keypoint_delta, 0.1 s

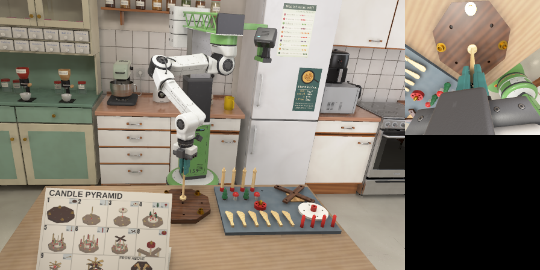R -42 644 1219, 0 100 1, -86 0 50, 9. Base. Camera 834, 2 36 93, 100 -6 0

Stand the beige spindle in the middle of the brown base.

R501505500492501504507501496 B500500500
